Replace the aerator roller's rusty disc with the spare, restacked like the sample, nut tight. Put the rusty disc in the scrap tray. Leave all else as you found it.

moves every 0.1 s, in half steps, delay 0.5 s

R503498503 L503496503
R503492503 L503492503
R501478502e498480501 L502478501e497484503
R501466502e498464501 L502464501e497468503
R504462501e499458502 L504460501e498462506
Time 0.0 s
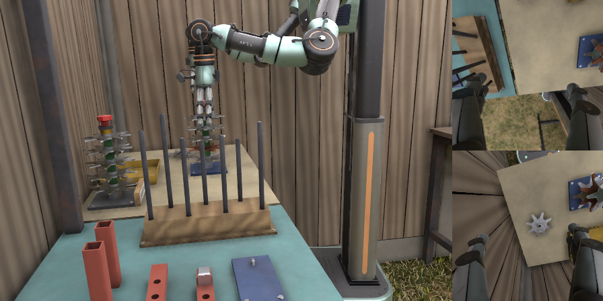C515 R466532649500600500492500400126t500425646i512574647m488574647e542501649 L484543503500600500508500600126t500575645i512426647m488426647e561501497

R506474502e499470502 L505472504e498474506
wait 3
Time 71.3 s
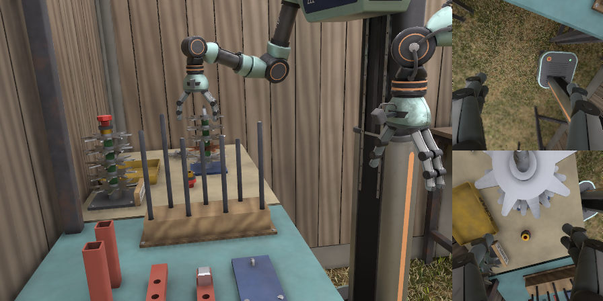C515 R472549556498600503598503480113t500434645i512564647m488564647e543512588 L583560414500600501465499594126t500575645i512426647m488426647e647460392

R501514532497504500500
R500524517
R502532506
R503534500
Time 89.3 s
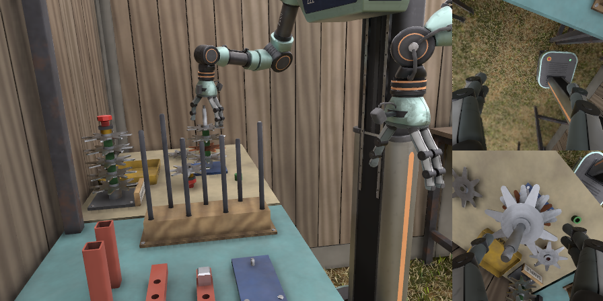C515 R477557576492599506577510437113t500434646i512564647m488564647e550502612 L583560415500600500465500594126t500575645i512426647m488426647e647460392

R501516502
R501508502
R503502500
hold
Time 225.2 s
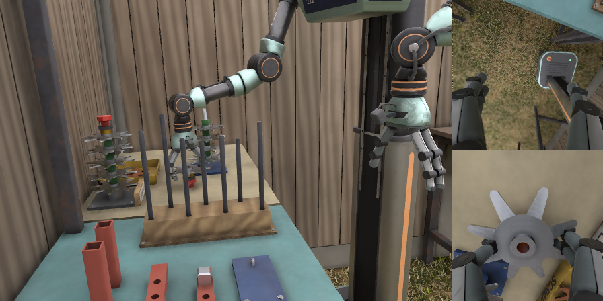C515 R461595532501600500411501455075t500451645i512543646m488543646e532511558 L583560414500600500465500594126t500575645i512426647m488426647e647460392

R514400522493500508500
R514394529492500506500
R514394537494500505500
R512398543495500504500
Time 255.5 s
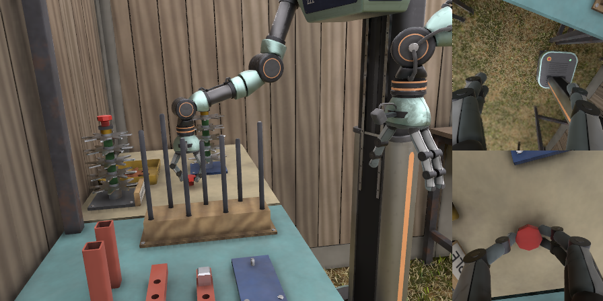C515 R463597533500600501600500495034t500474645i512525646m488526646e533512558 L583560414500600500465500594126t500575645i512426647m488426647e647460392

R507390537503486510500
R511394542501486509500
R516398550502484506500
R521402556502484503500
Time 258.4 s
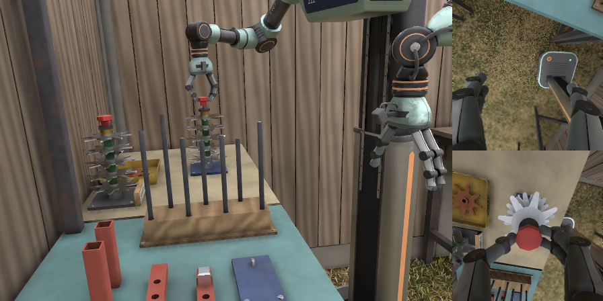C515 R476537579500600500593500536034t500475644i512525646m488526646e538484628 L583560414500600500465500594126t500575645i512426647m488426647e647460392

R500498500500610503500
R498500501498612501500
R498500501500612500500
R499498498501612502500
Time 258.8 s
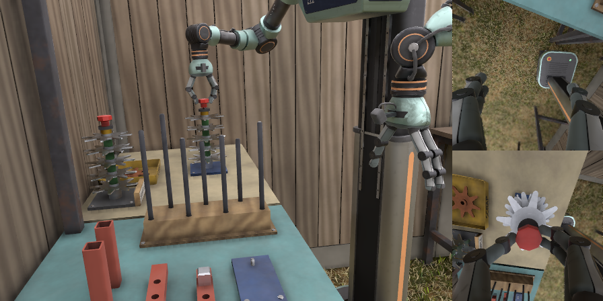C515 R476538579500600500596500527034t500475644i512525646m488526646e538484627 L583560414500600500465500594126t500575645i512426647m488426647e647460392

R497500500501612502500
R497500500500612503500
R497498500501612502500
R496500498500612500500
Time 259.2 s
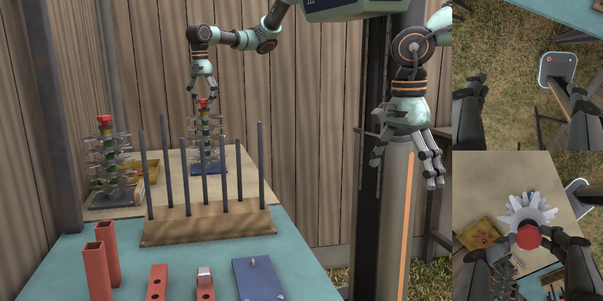C515 R476538579500600500588500452034t500475644i512525646m488526646e539485627 L583560415500600500465500594126t500575645i512426647m488426647e647460392

R494500499500612500500
R496500501501610502500
R496500501501612502500
R494500502501614502500
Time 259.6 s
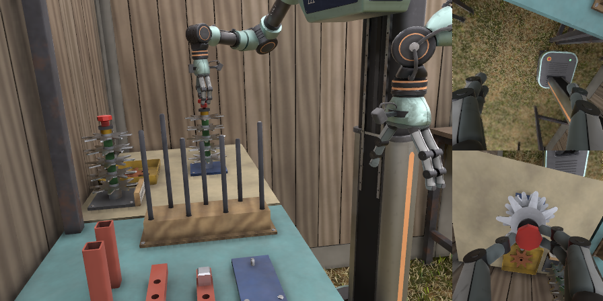C515 R476538579500600500525500403034t500475644i512525646m488526646e539485627 L583560415500600500465500594126t500575645i512426647m488426647e647460392

R494500502500612500500
R494500502500612500500
R494500502501614502500t500529488m500478493
R495500504501614502500
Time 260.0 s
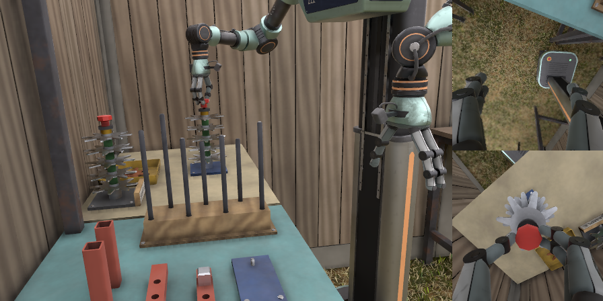C515 R476538579501600500448500415034t500474645i512525646m488526646e539485627 L583560414500600500465500594126t500575645i512426647m488426647e647460392

R495500504500614500500
R495500504500612500500
R495500504500612500500
R496500505500612500500
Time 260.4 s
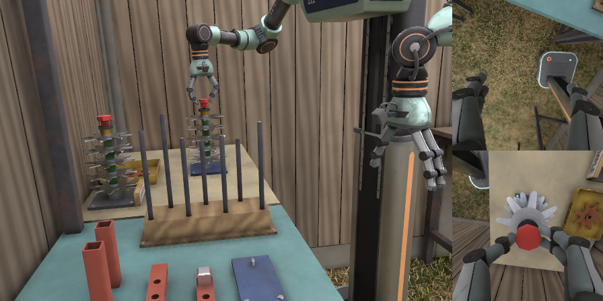C515 R476538579501600499405500469034t500474645i512525646m488525646e539484627 L583560414500600500465499594126t500575645i512426647m488426647e647460392

R498500504500612500500
R498500504501610502500
R498500504501610502500
R498500504500610500500
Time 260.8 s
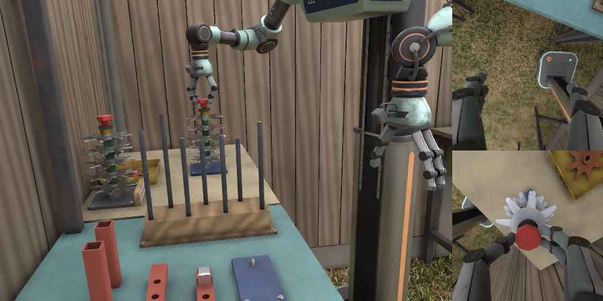C515 R476538579500600499418501558034t500473645i512524646m488525646e539484627 L583560414500600500465499594126t500575645i512426647m488426647e647460392

R498500504500606500500
R498500504500576500500
R500500503500532500500
hold
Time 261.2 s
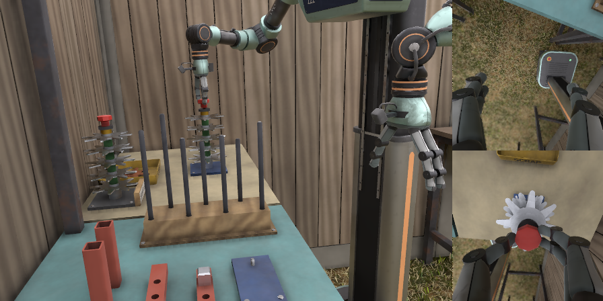C515 R476539579500600500486500599034t500474645i512524646m488525646e539484627 L583560414500600500465500594126t500575645i512426647m488426647e647460392

hold
Rt500525490i500482494m500481494
Rt500511497i500492498m500492498
R500500503500498500500t500499500i500501500m500501500
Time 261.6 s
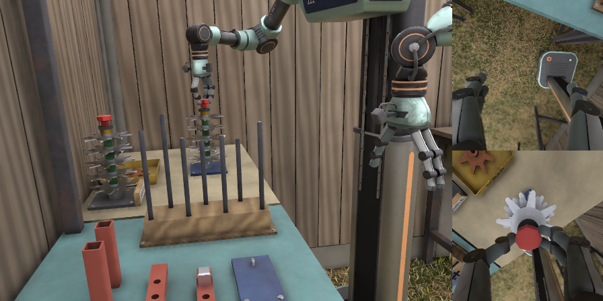C515 R476539579500600500553500585034t500474645i512524646m488525646e539485627 L583560414500600500465500594126t500575645i512426647m488426647e647460392

Rt500498500i500502500m500502500
R500500503500496500500t500497500i500503500m500503500
R500500503500490500500t500497500i500503500m500503500
R500500500500458500500
R502498499500420500500
R503498500498398501500i500502500m500502500
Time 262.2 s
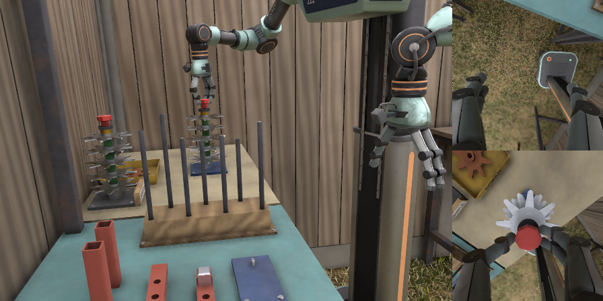C515 R476539579500600500556500583036t500473645i512525646m488526646e539485627 L583560414500600500465500594126t500575645i512426647m488426647e647460392

R503498500498394501500t500499500i500502500
R503498500500392500500
R503498500500392500500
R501498502500394500500
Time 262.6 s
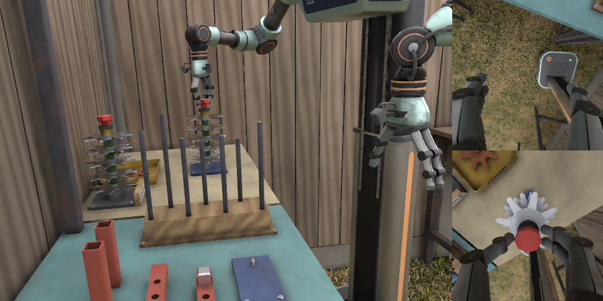C515 R475539579500600500537500593043t500469645i512529646m488530646e539485627 L583560414500600500465500594126t500575645i512426647m488426647e647460392

R501498502500392500500
R503498500500392500500
R503500500500394500500t500500501
R501500502500394500500
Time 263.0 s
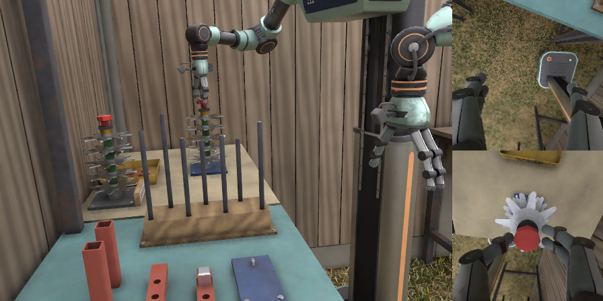C515 R475539579500600500462500592045t500468645i512531646m488531646e539485627 L583560414500600500465500594126t500575645i512426647m488426647e647460392

R501498502500392500500
R501498502500394500500
R503498500500392500500
R503498500500392500500
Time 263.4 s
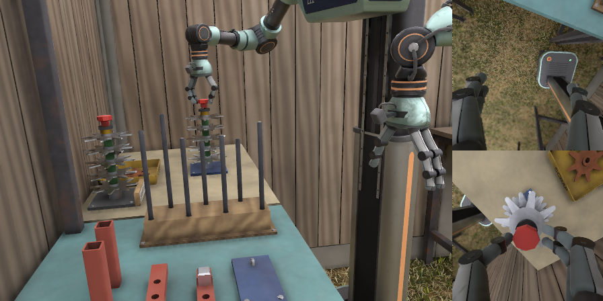C515 R475539579500600500408500538046t500468645i512531646m488531646e539485627 L583560414500600500465500594126t500575645i512426647m488426647e647460392

R503498500500394500500
R503500500499392498500
R503500500500394500500
R501498502500392500500
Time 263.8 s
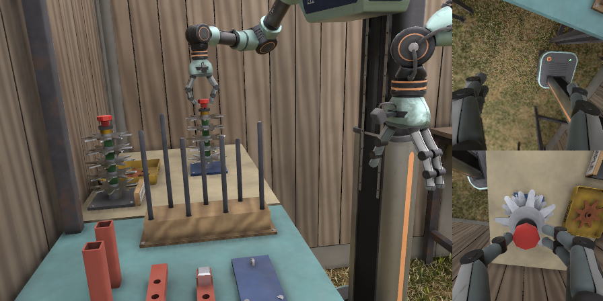C515 R475539579500600500408500461047t500467646i512531646m488531646e539485627 L583560414500600500465500594126t500575645i512426647m488426647e647460392

R501498502500392500500
R501498502500394500500
R503498500500392500500
R503498500500394500500
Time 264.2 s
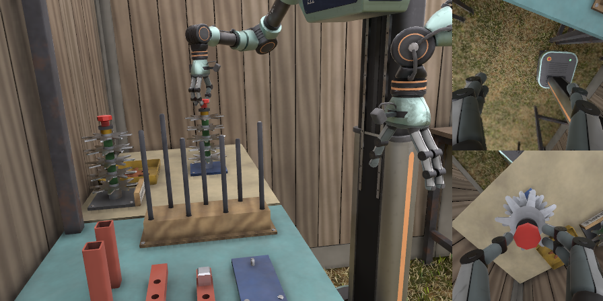C515 R476539579501600500462500408046t500467646i512531646m488531646e539485627 L583560414500600500465500594126t500575645i512426647m488426647e647460392

R503498500500392500500
R503500500500392500500
R503500500500394500500
R503498500500394500500
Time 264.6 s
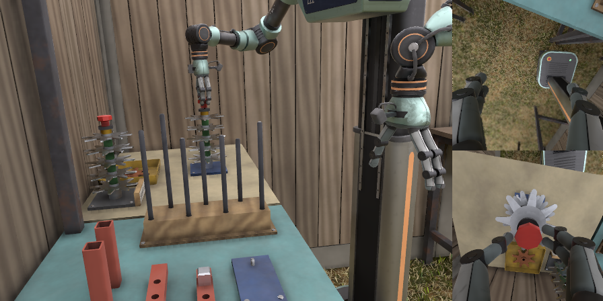C515 R475539579500600500539500408046t500467646i512531646m488531646e539485627 L583560414500600500465500594126t500575645i512426647m488426647e647460392

R501498502500400500500
R501498502500434500500
R500498500500476500500
hold
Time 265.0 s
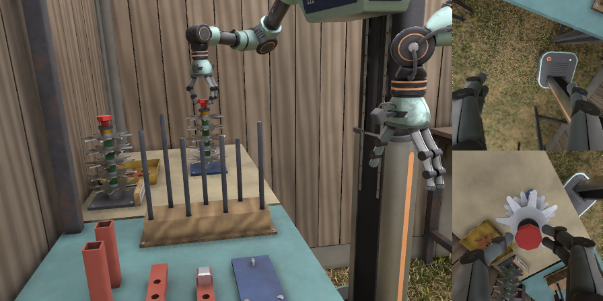C515 R476539579500600500592500462046t500467646i512531646m488531646e539485627 L583560414500600500465500594126t500575645i512426647m488426647e647460392

hold
hold
hold
R504498499
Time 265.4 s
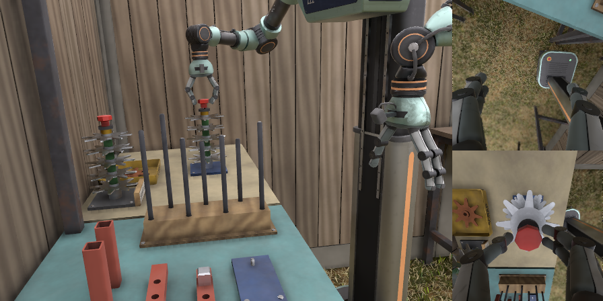C515 R476539579500600500598500519046t500467646i512531646m488531646e539485627 L583560414500600500465500594126t500575645i512426647m488426647e647460392

hold
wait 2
Rt500506499i500496500m500495500
hold
Ri500496500
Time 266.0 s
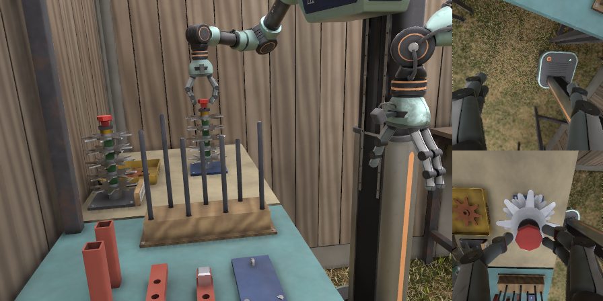C515 R476539579500600500598500519046t500467646i512531646m488531646e539485627 L583560414500600500465500594126t500575645i512426647m488426647e647460392

R503500500500502500500t500500501i500496500m500495500
Rt500499500i500499500m500500501
R501498502500502500500t500511497i500493498m500492498
Rt500523492i500485496m500485495
R501498502500508500500t500531487i500478493m500478492
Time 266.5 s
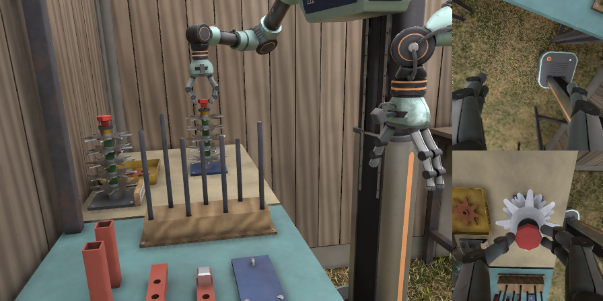C515 R476539579500600500598500519039t500471645i512528646m488528646e539485627 L583560414500600500465500594126t500575645i512426647m488426647e647460392

R503498500500542500500m500478492
R503498500500580503500t500529488i500478493m500477492
R503498500500600503500
R503498500500604500500
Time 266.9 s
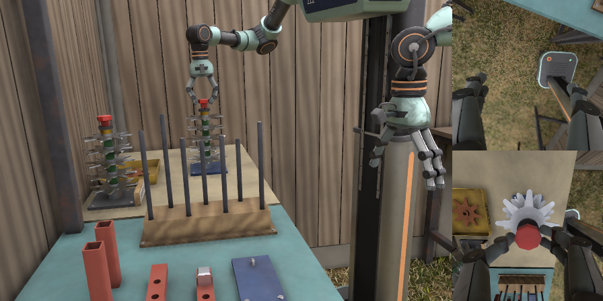C515 R476539579500600500598500517037t500472645i512526646m488526647e539485627 L583560414500600500465500594126t500575645i512426647m488426647e647460392

R502498499500608500500
R502498499500606500500
R502498499501608502500
R502498499501606502500
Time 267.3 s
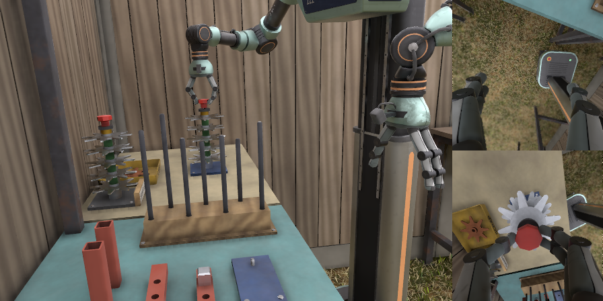C515 R476539579500600500598500479034t500474645i512525646m488526646e539485627 L583560414500600500465500594126t500575645i512426647m488426647e647460392

R502498499501610502500
R502498499500608500500
R500498497500610500500
R499498498501606502500
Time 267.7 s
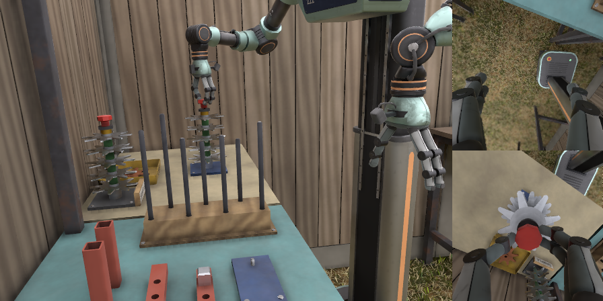C515 R476539579501600500555500416034t500474645i512525646m488526646e539485627 L583560415500600500465500594126t500575645i512426647m488426647e647460392

R499498498501606502500
R499498498501608502500
R499498498501606502500
R497498500501606502500
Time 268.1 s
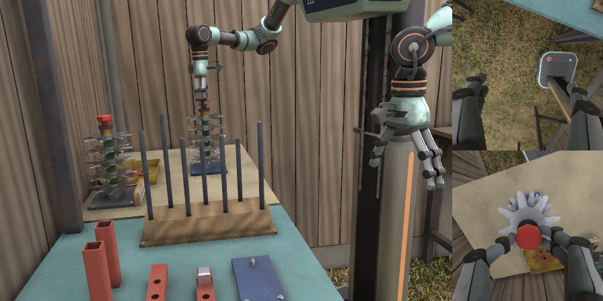C515 R476539579501600500478500402034t500474645i512525646m488525646e539485627 L583560415500600500465500594126t500575645i512426647m488426647e647460392

R498498501500608500500
R498498501500610500500
R498498501500606500500
R498498501501608502500
